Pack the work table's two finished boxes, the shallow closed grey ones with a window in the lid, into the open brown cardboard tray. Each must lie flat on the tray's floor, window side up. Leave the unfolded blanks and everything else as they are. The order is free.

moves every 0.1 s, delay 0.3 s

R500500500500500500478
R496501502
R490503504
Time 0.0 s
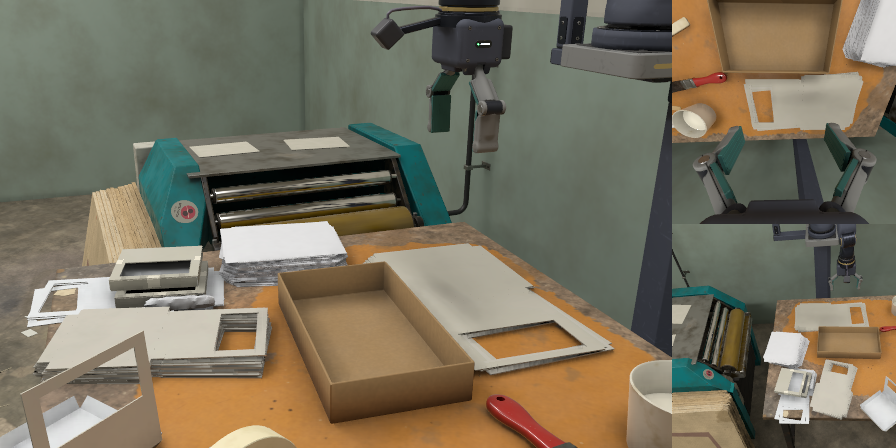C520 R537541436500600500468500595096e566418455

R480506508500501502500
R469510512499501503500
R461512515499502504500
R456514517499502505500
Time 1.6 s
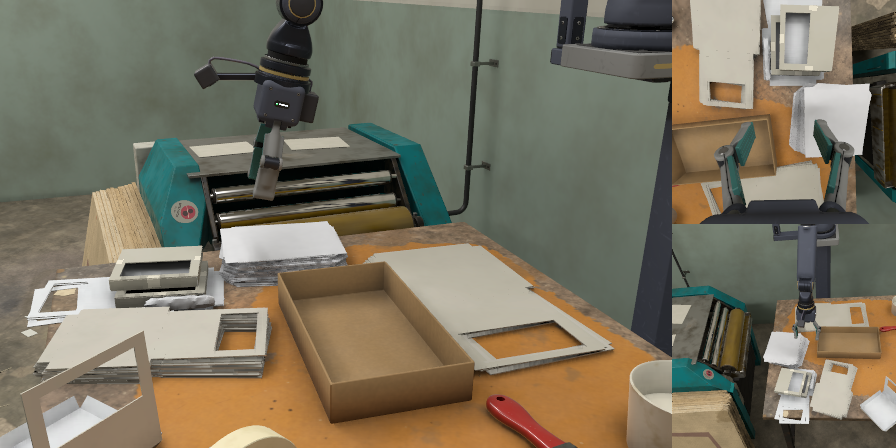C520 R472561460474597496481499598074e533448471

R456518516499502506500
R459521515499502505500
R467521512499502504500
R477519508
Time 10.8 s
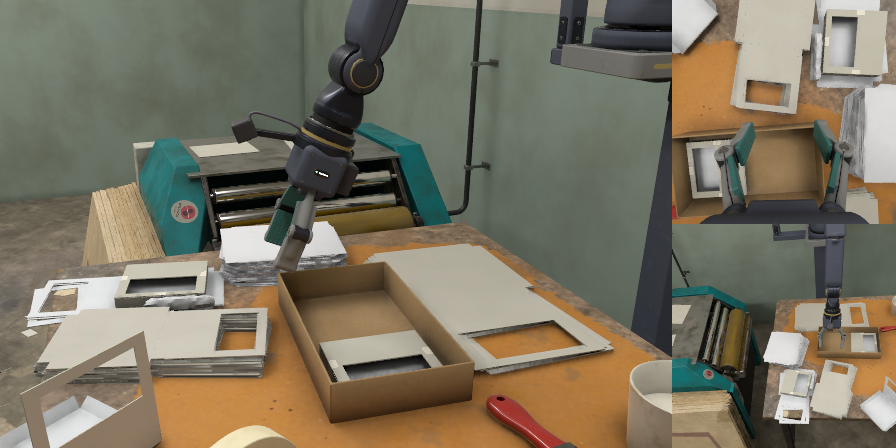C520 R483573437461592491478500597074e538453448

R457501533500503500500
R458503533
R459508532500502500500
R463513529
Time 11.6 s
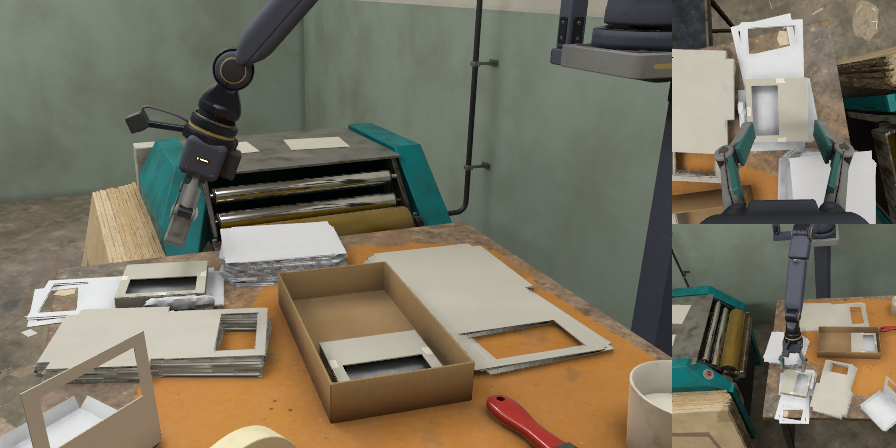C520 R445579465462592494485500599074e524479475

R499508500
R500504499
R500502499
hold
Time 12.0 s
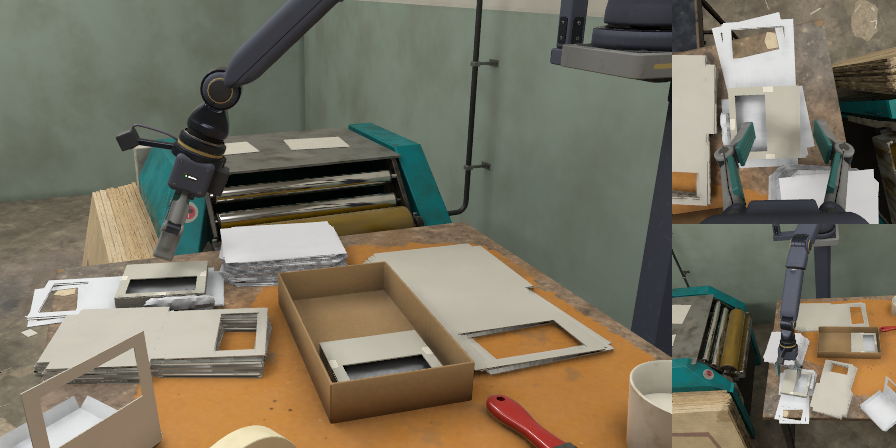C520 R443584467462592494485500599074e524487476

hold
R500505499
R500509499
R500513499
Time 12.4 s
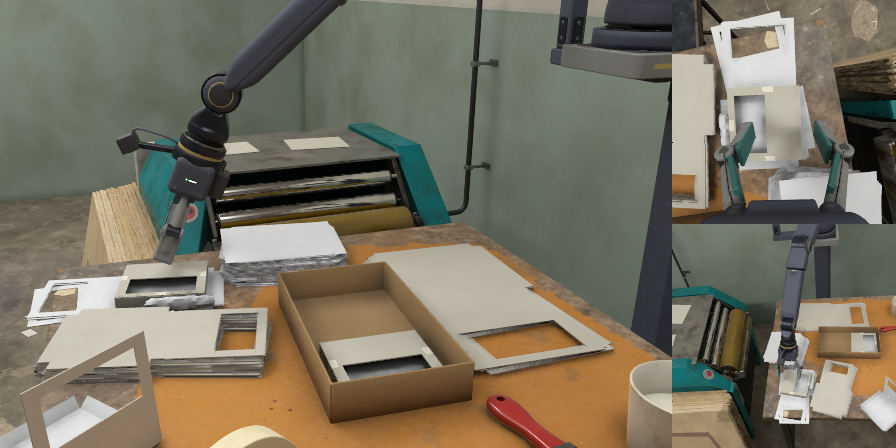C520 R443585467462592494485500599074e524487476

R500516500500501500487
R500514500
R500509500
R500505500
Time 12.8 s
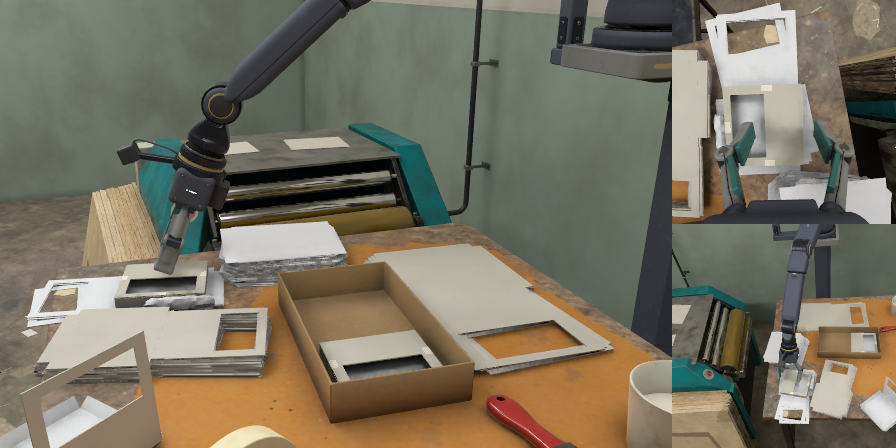C520 R443589467462592494485500599074e524491476

R500501500
hold
R500500500500500500487
hold
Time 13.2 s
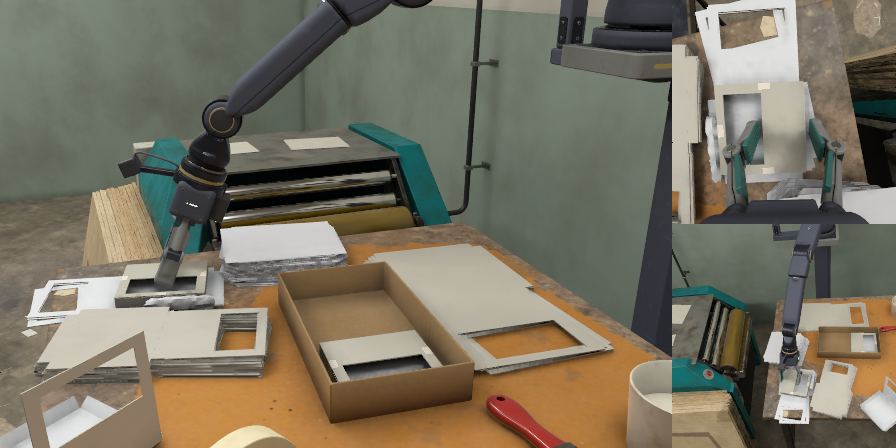C520 R443593467462592495486500599061e525497476

hold
hold
hold
R500500500500500500494
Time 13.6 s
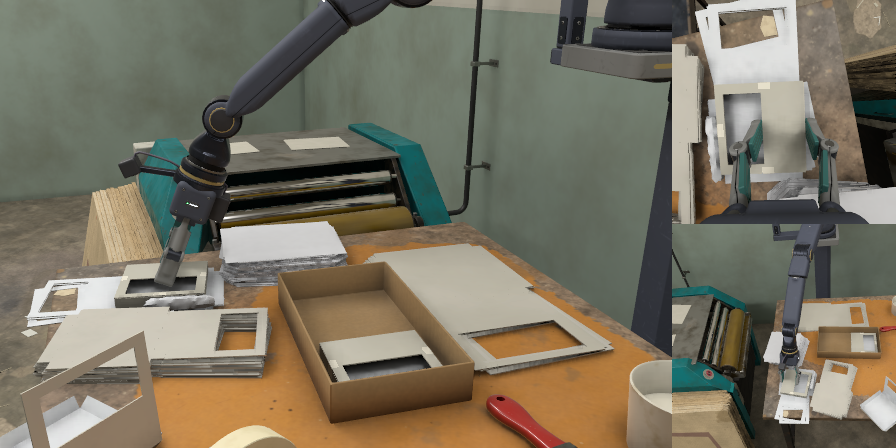C520 R443592467462592495486500599053e525497476

hold
hold
R500493500
R501483500
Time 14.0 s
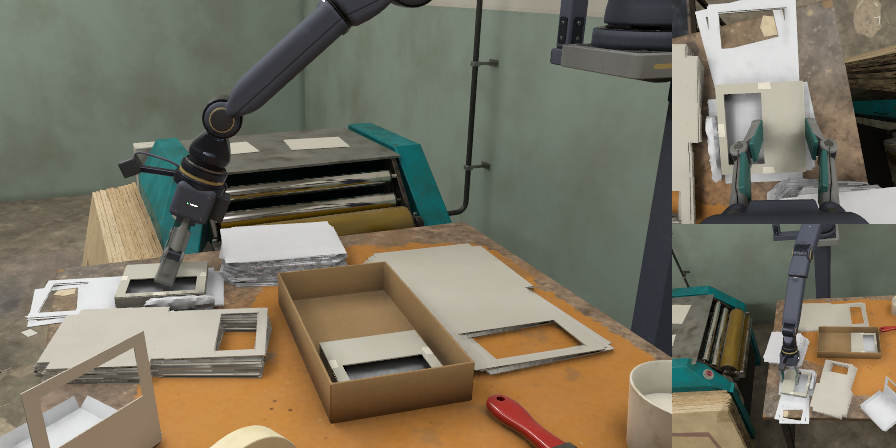C520 R443592467462592495486500599052e525497476

R503469499
R510462496500499500500
R523465490500498500500
R537473485500497499500
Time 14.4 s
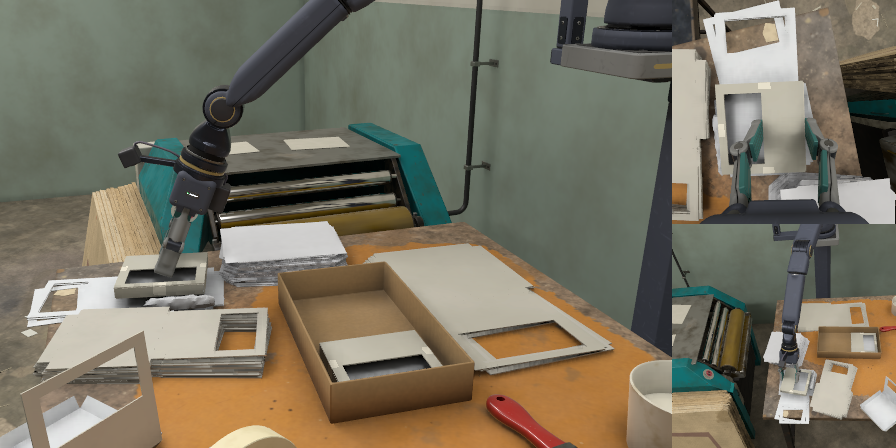C520 R443587466461592495486500599052e525492476

R546484482500497499500
R550494479500497499500
R551499479500496499500
R551500479500496499500
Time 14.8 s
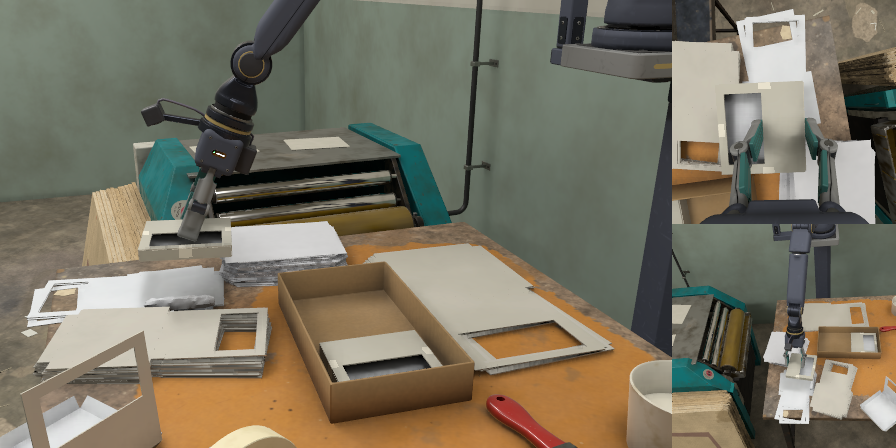C520 R458573461461592493482500598052e527463472

R550501479500496499500
R550501479500497500500
R550503480500497500500
R548505481500497499500
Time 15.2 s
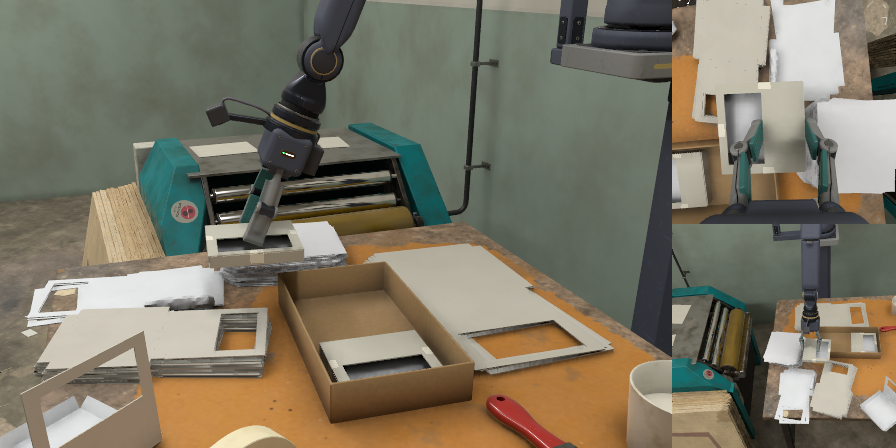C520 R478573453462592491477500597052e531454466

R539507484
R528509488
R517510493
R510509496500499500500
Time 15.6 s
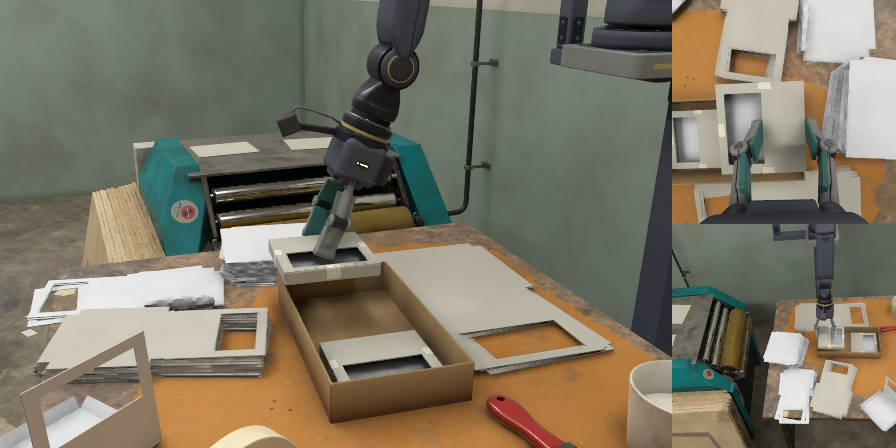C520 R501574444462592490473500596052e537449454

R505507498
R501504499
R500502500
hold
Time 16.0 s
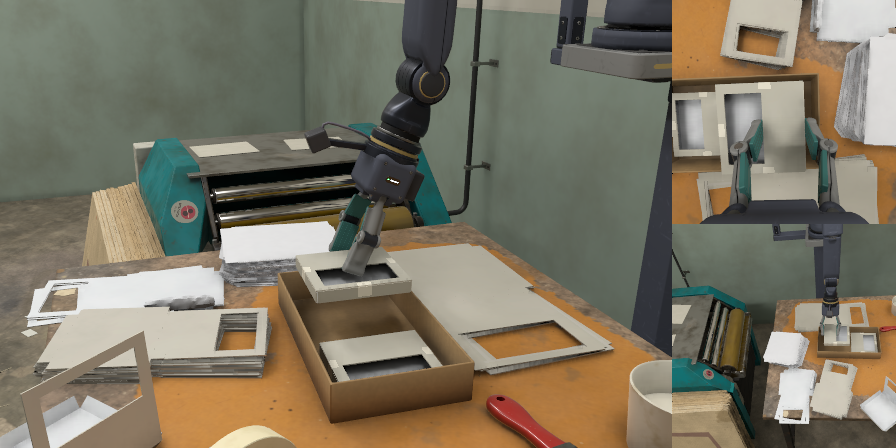C520 R506578442462592490473500596052e538452450

hold
hold
R500505500
R501511500
R501519500
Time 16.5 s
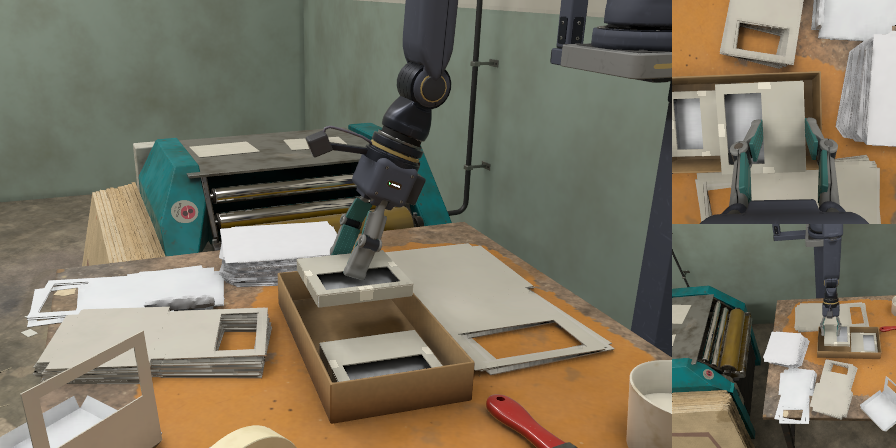C520 R506579442462592490473500596052e537452450

R500524500
R500522501
R500516500
R500511500
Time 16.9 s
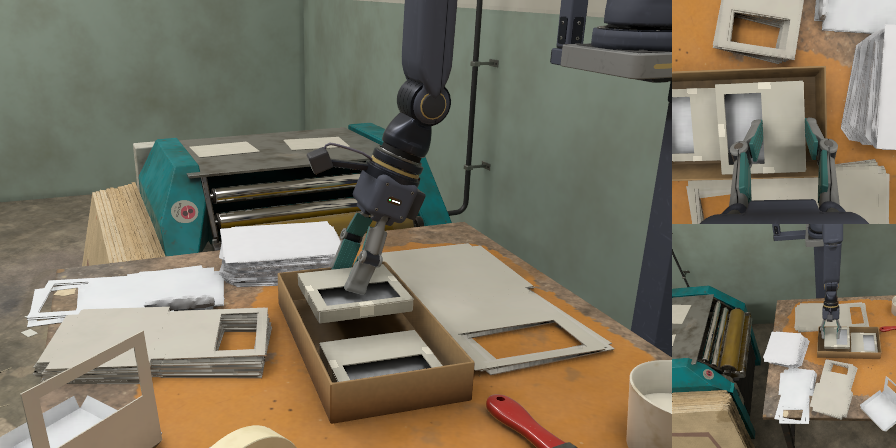C520 R506587442462592490473500596052e535460449

R500508500
hold
hold
R500501500500500500510
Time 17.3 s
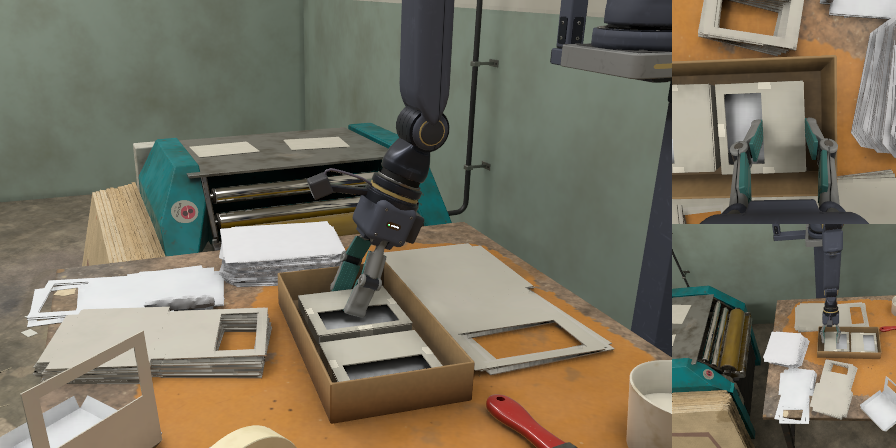C520 R506592442462592490473500596052e534465449

hold
hold
hold
hold
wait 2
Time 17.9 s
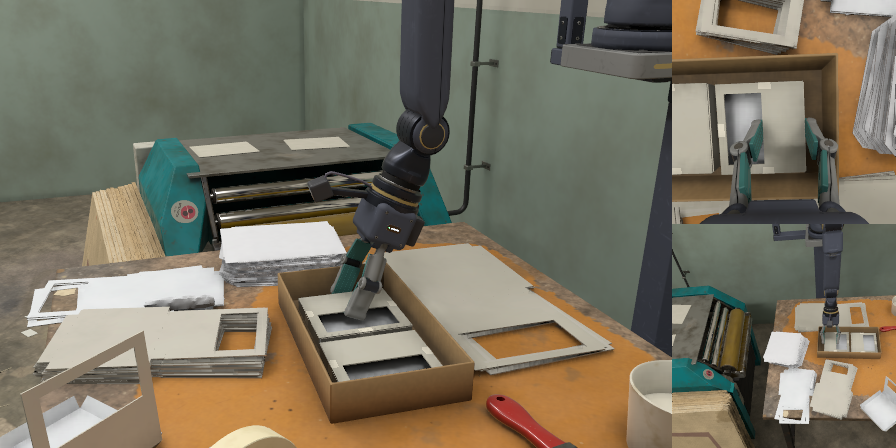C520 R506593442462592490472500596053e533466449

hold
R500498500
R500493500
R500487500
R500477500
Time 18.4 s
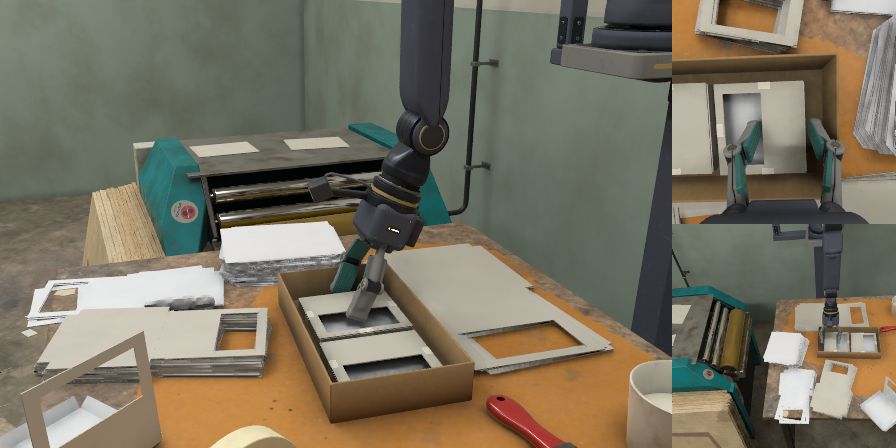C520 R506593442462592490472500596062e533466449

R500467500500500500534
R500462500
R500462500
R500469500
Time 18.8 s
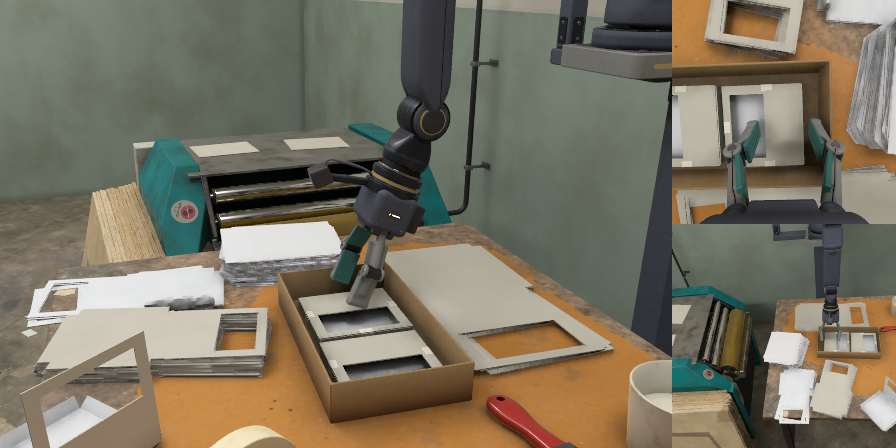C520 R506584442462592489472500596062e536456450

R500478500
R500485500
R499490500
R499494500
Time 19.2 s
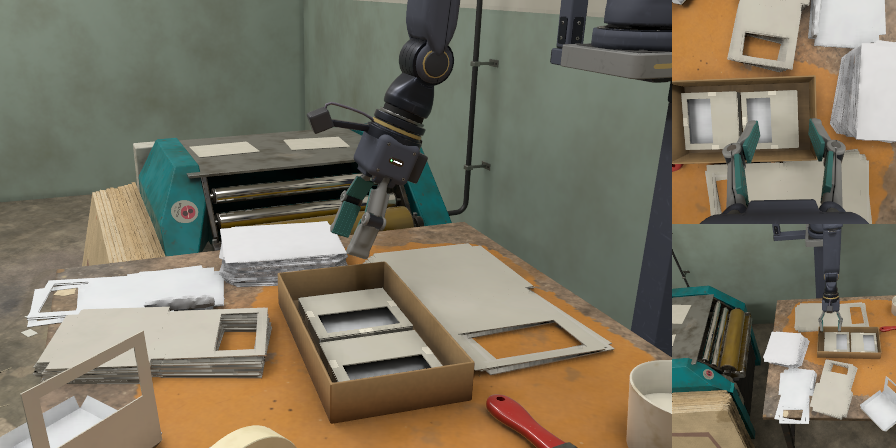C520 R506571442462592489473500596065e541445452

R500496500
hold
hold
hold
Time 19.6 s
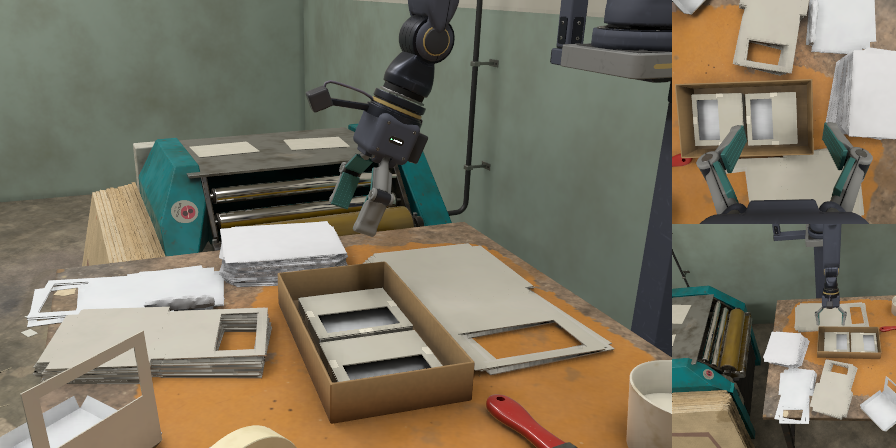C520 R506565442462592489472500596096e544440453

hold
hold
hold
hold
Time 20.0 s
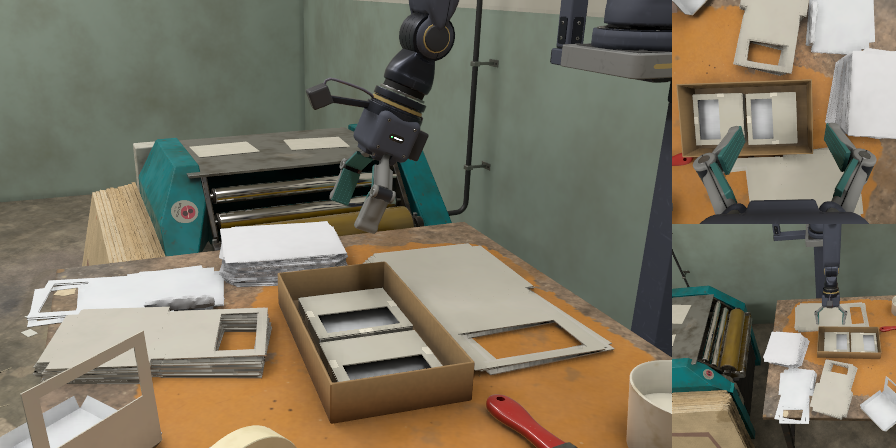C520 R506565442462592489472500596096e544440453

hold
hold
hold
hold
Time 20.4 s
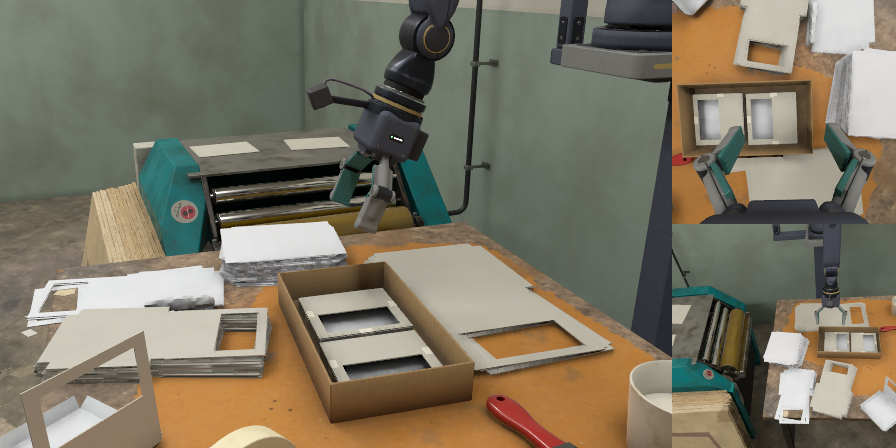C520 R506565442462592489472500596096e544440453

done
